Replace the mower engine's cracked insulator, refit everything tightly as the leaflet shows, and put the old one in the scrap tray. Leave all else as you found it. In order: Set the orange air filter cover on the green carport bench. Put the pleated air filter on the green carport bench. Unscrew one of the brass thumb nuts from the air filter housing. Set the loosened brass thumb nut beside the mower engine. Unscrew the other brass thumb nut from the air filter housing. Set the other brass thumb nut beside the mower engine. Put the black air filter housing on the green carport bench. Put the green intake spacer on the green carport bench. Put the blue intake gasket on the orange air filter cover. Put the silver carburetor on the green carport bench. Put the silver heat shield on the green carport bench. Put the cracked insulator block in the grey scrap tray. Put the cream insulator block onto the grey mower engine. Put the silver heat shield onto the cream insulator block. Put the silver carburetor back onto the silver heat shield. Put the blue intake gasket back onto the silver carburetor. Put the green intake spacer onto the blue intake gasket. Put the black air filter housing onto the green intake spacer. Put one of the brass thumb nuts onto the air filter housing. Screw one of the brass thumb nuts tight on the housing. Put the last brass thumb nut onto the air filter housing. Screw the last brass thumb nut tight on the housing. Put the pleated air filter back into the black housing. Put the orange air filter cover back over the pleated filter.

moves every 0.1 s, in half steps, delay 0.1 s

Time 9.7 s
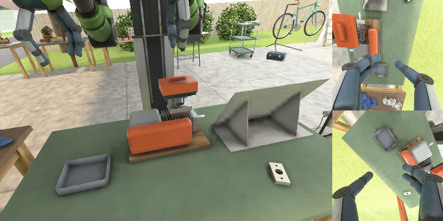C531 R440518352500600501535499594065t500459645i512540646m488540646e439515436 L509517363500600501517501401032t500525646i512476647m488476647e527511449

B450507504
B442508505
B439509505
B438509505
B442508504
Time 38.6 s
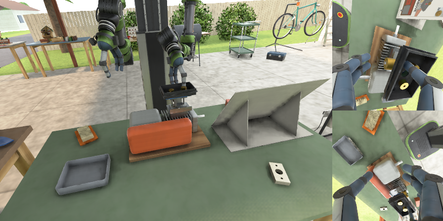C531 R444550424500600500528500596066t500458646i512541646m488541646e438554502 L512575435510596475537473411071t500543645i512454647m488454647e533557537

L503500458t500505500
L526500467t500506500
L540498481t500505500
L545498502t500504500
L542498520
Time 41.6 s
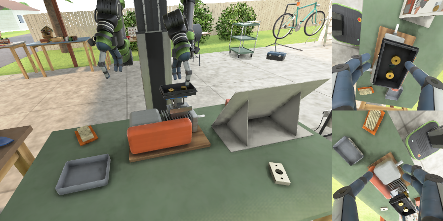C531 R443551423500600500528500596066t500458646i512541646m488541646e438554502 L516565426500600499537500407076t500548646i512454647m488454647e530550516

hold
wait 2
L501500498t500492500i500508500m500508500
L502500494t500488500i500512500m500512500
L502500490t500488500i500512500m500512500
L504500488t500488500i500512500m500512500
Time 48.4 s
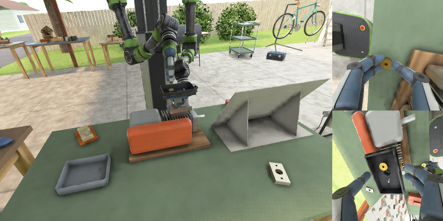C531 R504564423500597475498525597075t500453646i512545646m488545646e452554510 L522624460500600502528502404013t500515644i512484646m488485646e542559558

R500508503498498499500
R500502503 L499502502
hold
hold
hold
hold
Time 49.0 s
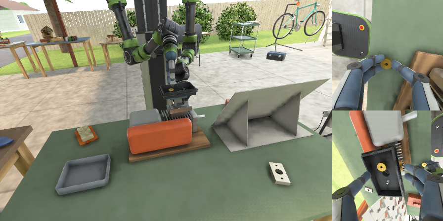C531 R505566424501597474497526597075t500453646i512545646m488545646e451555512 L522626460500600502528502404013t500515644i512485646m488485646e542559558

R497498500
R496500502 L497498500
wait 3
R499512502 L500506500
R499526502 L498514499
R499538502 L498522499
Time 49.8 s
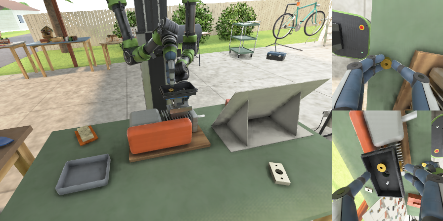C531 R504566424501597474497526597075t500453646i512545646m488545646e451555512 L521626460500600502528502404013t500515644i512485646m488485646e542559558

R499540502 L498522499
R499540502 L497516500
R500536503
R509528516
R518516530 L499504502
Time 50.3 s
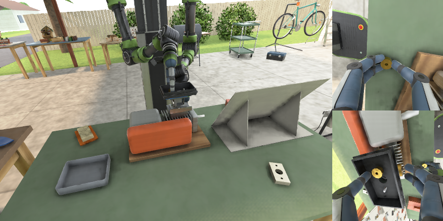C531 R504574424501597474497526597075t500453646i512545646m488545646e449556514 L521629459500600501528502404013t500515644i512485646m488485646e541559557

R517506541
R511500547
R494498547
R476498542t500507500
R459498527t500509500
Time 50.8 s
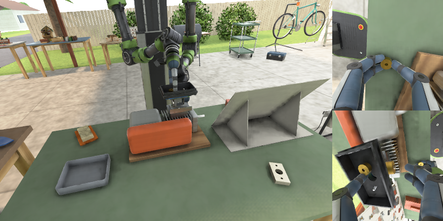C531 R508576430501597474496526596081t500447645i512545646m488545646e447557517 L521629459499600502528502404013t500515644i512485646m488485646e541559557

R447498509t500508500
R446502487
R460502467t500499500
R483500459t500497500
R503498458t500493500
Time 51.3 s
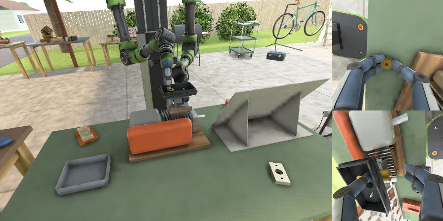C531 R500576432501597474496526596068t500460645i512545646m488545646e443558521 L521629459500600501528501404013t500515645i512485646m488485646e541559556

R524498466t500492500
R536498474t500490500
R537498485t500489500
Rt500494500
L502504504
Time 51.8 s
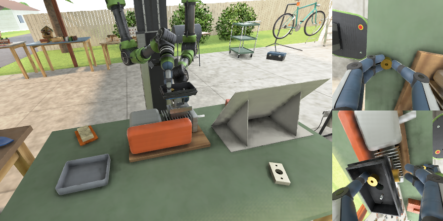C531 R502576425501597474498526597078t500450645i512545646m488545646e447556516 L521629459500600502528502404013t500515644i512485646m488485646e541559556

Rt500502500
Rt500504500
hold
Rt500504500 L499498502500500500500
hold
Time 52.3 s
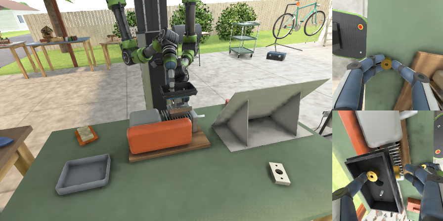C531 R504576425501597474497526597078t500450645i512545646m488545646e448556515 L521629459500600501528501404013t500515644i512485646m488485646e541559556

hold
Rt500503501 L499500502
Rt500504501 Lt500485494i500515494m500513494
R508500510 Lt500494498i500506498m500506498
R519500518 Lt500501500i500499500m500499500
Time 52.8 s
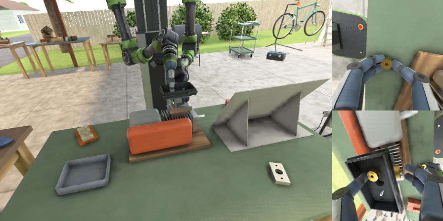C531 R504576425501597474497526597077t500452646i512545646m488545646e448556515 L521629459499600501528501404013t500516645i512485646m488485646e541559556

R522500532 Lt500502500i500498500m500498500
R515500542t500506500 Lt500503500i500497500m500497500
R498498545t500508500 Lt500503500i500497500m500497500
R479498544t500510500 Lt500503500m500497500
R461498531t500511500 Lt500503500i500498500
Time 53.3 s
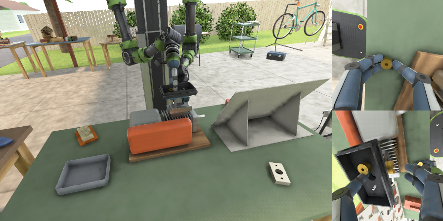C531 R508576430501597474496526596079t500449646i512545646m488545646e447556517 L521629459499600501528501404020t500519645i512481646m488482646e541559556

R449500513t500508500 Li500499500m500499500
R448502491 Lt500502500
R461500473t500498500
R482500463t500495500 Lm500499500
R500500458t500491500
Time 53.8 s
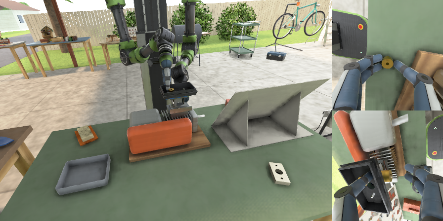C531 R499576431501597474497526597067t500461645i512545646m488545646e443558521 L520629459500600501528501404025t500522645i512480646m488480646e541559556

R520498465t500490500
R536498474t500490500 L502498501t500500501
R546498493t500491499 L503480502
R548498512 L511460505500498500500
R534498531t500499500 L535446512500492500500i500499500
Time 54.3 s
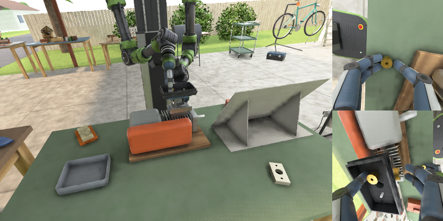C531 R504576425501597474498526597080t500448645i512545646m488545646e447556516 L521628459499600501528501404025t500522645i512480646m488479646e541559556

R517496541t500501500 L561442518498484499500m500499500
R496498544t500504501 L584450522498476499500t500501500
R480498540t500506501 L600460524498474499500
R463498528t500509501 L604460522500472500500
R449500513t500511501 L604456519500474500500
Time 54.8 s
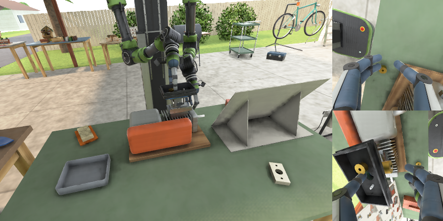C531 R507576432502597474495526596083t500445645i512545646m488545646e447557518 L536618462499600501540501408027t500522645i512479646m488479646e542558562

R444500493t500509500 L595442510500474497500
R443504473t500505500 L587432505500476497500
R471502458 L577420495500480497500
R496502453t500496500 L573414490500482497500
R521500463t500495500 L568406486501484498500
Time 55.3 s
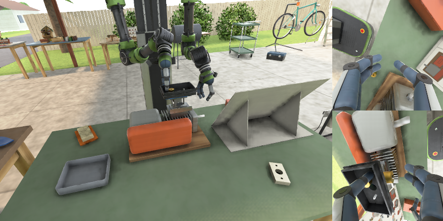C531 R499576429501597474497526597069t500459645i512545646m488545646e443558520 L553606463499600500554500416027t500523645i512479646m488478646e540558564

R536498476t500494500 L560400484501486498500
R545496495t500493500 L550396481501490498500
R547496513t500496500 L542392478500492500500
R534496531 L535390478500494500500
R519498543t500503500 L529388476500494500500
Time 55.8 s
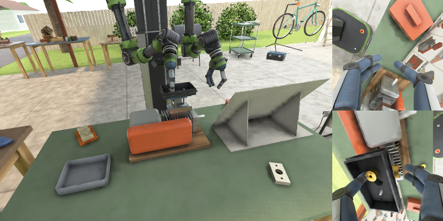C531 R505576426501597474498526597080t500448645i512545646m488545646e448556516 L564586459499600500561500421027t500523645i512479646m488478646e540559555

R498498545 L523388474
R479498541t500507500 L519388472501496498500
R461498529t500509500 L516388470
R449498513t500509500 L511390471
R444500493 L505398472500498500500
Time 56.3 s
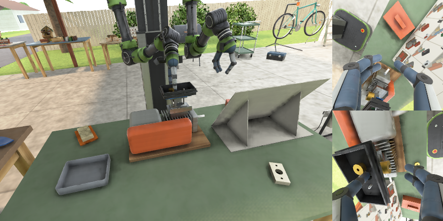C531 R507575433502596474495526596074t500454645i512545646m488545646e446557519 L570564453499600500563500423027t500523645i512479646m488478646e544558539

R452504474t500500501 L501414474
R476502461t500497501 L501442481
R498500457t500494501 L502468490
R521498463t500493500
R536498474t500492500
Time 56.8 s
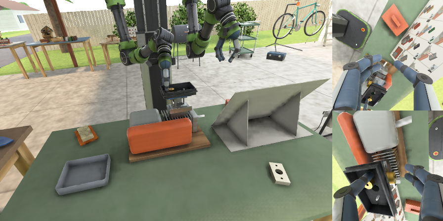C531 R499576428500597474497526597069t500459646i512545646m488545646e444557519 L570551449500600500564500423027t500523645i512479646m488478646e546554524

R546496493t500492500
R545496512
R534496531
R519498543t500502500
R499498543t500504500
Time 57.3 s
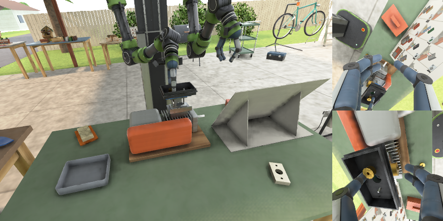C531 R507575427501597474497526597081t500447646i512545646m488545646e448556516 L571551449499600500564500423027t500523645i512479646m488478646e547554524

R479498541t500507500 L498498503
R462498530t500509500
R448500515t500510500
R444500493t500507500
R453502472
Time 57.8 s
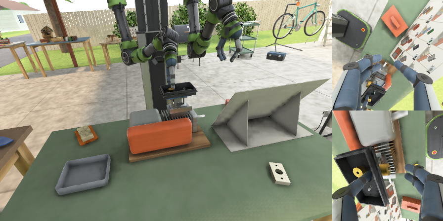C531 R503575433501596474495526596071t500457645i512545646m488545646e444557520 L571551449499600500564500423027t500523645i512479646m488478646e547554524

R479500461t500498500
R501500457t500495500
R521500466t500495500
R535498478t500495500
R543498498t500497500
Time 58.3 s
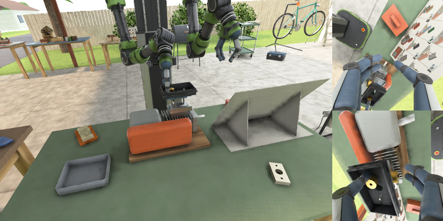C531 R500576426501597474498526597075t500453645i512545646m488545646e445557518 L570551449499600500564500423027t500523645i512479646m488478646e546554524

R541496514
R530498531t500502500
R517498541
R496498544t500504500
R479500541t500505501
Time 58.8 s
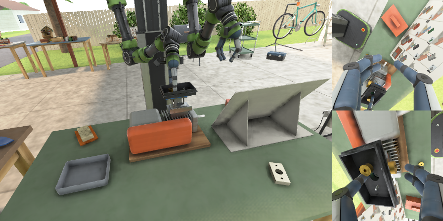C531 R508575429501597474497526596079t500449645i512545646m488545646e448556516 L571551449499600500564500423027t500523645i512479646m488478646e547554524

R461500529t500506501
R450500512
R448500491
R461500473t500497500
R480500462t500495500
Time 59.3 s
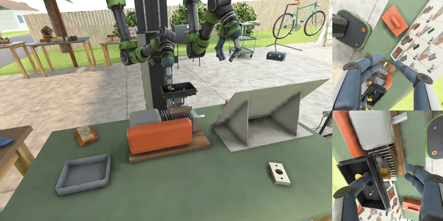C531 R501575432501596474497526596069t500459646i512545646m488545646e443558521 L570550449499600500564500423027t500523645i512479646m488478646e547554524

R501500457t500493499
R521498466t500494499
R536496476t500495499
R538496487t500498500
R535492492
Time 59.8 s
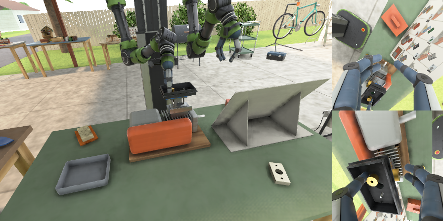C531 R502575425501597474497526597078t500450645i512545646m488545646e446557517 L571551449499600500564500423027t500523645i512479646m488478646e547554524

R522482496503500500500
R512470496507500500500t500502500
R505460496517500500500
R501452496529500501500t500502500
R500454497536500501500
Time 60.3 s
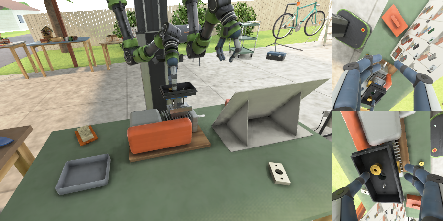C531 R506571424501598479497521598077t500452645i512545646m488545646e451555512 L571551449499600500564500423027t500523645i512479646m488478646e547554524

R497460498538500502500
R498474499529500501500
R497484500
hold
R498496503503500500500
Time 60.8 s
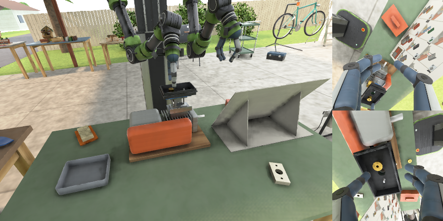C531 R506565424500600499497501600076t500452645i512545646m488545646e457550501 L571551449499600500564500423027t500523645i512479646m488478646e547554524

hold
hold
R498500496t500503500i500497500m500497500
R496500492t500512500i500489500m500489500
R494500488t500513500i500487500m500488500
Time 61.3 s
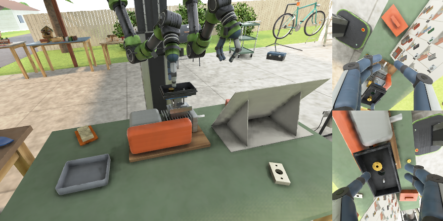C531 R506565424500600500497500600073t500454645i512544646m488544646e458550501 L571551449499600500564500423027t500523645i512479646m488478646e547554524

R492500487t500512500i500488500m500488500
R491500484t500512500i500488500m500488500
R493498483t500512500i500488500m500488500
R491498482t500502500i500499500m500498500
R491500482t500507498i500495499m500494499
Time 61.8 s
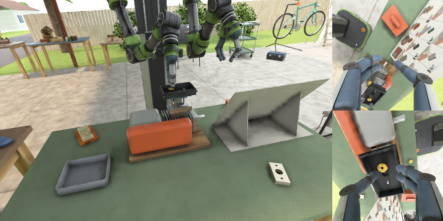C531 R505565420500600500497500600035t500474645i512525646m488526647e458549499 L571551449499600500564500423027t500523645i512479646m488478646e547554524

R491500484t500501500i500499500m500499500
R492500487t500507499i500494499m500494499
R494498491t500500501i500498500m500498500
R495498494t500502500i500498500m500497500
Rt500508498i500494499m500493499
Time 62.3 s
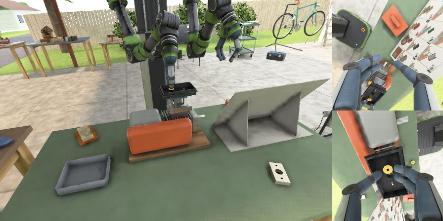C531 R504565417500600500497500600028t500477645i512522646m488522646e458549497 L571551449499600500564500423027t500523645i512479646m488478646e547554524

R498500499t500502500i500499500m500499500
Rt500507498i500495499m500495499
Rt500495502i500502501m500503501
hold
hold
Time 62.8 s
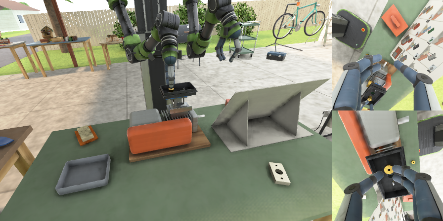C531 R504566417500600500497500600021t500481644i512519646m488519646e458548497 L571551449499600500564500423027t500523645i512479646m488478646e547554524

R499510502
R499522502
R498532503
R498534503
R498524503
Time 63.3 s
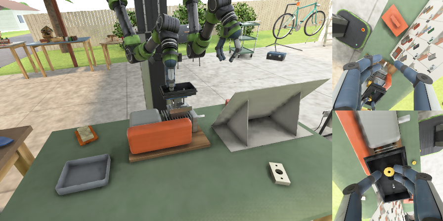C531 R504569417500600500497500600027t500477646i512521646m488521647e457549498 L571551449499600500564500423027t500523645i512479646m488478646e547554524

R499514502
hold
hold
hold
Rt500505500i500497501m500496500
Ri500496500m500495500
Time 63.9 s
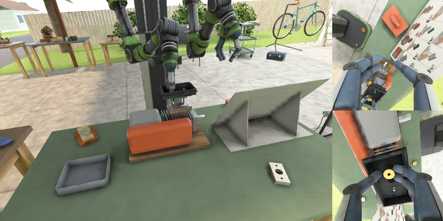C531 R504571417500600500497500600026t500478646i512521646m488521647e456549499 L571551449499600500564500423027t500523645i512479646m488478646e547554524

Rt500505500i500496500m500495500
Rt500505500i500495500m500498500
Rt500505500i500500501m500500499
Rt500505498i500497499m500496499
Rt500511494i500491496m500489496
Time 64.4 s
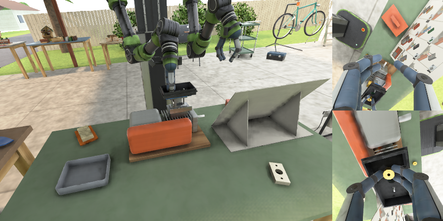C531 R504572417500600500497500600017t500483646i512517647m488518647e456550499 L571551449499600500564500423027t500523645i512479646m488478646e547554524

Rt500514493i500488495m500486495
R499498502500498500500
R499496502500488500500i500488496m500488496
R499494502500476500500
R497492500500464500500
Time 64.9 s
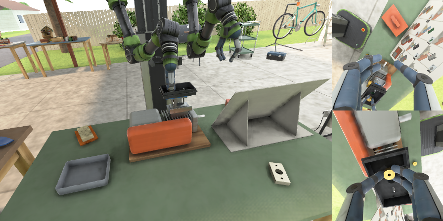C531 R504572417500600500496500600014t500485644i512516646m488516646e456550499 L571551449499600500564500423027t500523645i512479646m488478646e547554524

R497490500500458500500
R497492500498468499500
R499494502
Rt500514494i500488495m500487495
Ri500487495
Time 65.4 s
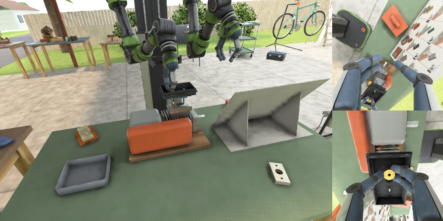C531 R504571417500600500474500597014t500485644i512516646m488516646e455550499 L571551449499600500564500423027t500523645i512479646m488478646e547554524

hold
Rt500512495i500488495m500488496
R499494502 Lt500504500i500495500m500495500
R498474503 Lt500513500i500486500m500487500
R495454507 Lt500521500i500479500m500480500
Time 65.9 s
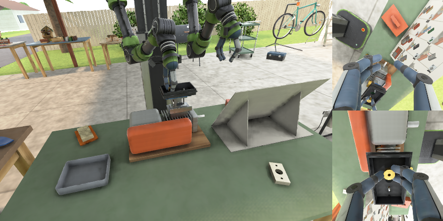C531 R504570417500600500473501596014t500485644i512516646m488516646e454550499 L571551449499600500564500423028t500523646i512478646m488478646e547554524

R483446527500502500500 Lt500525500i500474500m500475500
R469454554502506501500 L494496501t500527500i500473500m500473500
R455474586502510501500 L480488493498504499500i500480500m500480500
R445494603502514501500t500514495 L458480483498510499500
R441524610502514501500t500516494i500487495m500486495 L430478468500516500500
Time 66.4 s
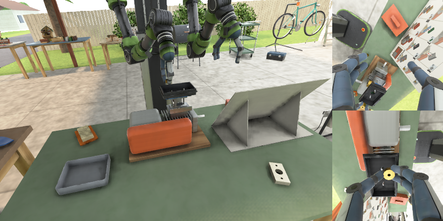C531 R500562423500600500476500597014t500485644i512516646m488516646e453551501 L570550449499600500564500423096t500557646i512444647m488444647e546554524

R441550605503514500500t500518492i500485494m500485494 L404484455500522500500
R449578594503512500500i500484494m500484494 L387490445500526500500
R457598580503510500500t500513495i500488496m500488496 L380496441500528500500
R464614565502508501500t500512495i500489496m500489496 L377498439500528500500
R471624553502508501500 L376500440500528500500
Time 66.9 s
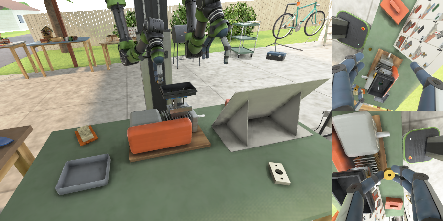C531 R490573443500600501484500599013t500485644i512516646m488516646e441558520 L552548440500600500552500414103t500561646i512440647m488440647e541551517

R479630541 L376504440499528502500
R483632532 L378508441499528502500
R488634524500502500500t500514494i500487495m500487495 L379518443499528502500
R492636519500502500500t500516493i500485494m500485494 L381528444499528502500
R492634514t500518492i500484493m500484494 L392548449499526502500
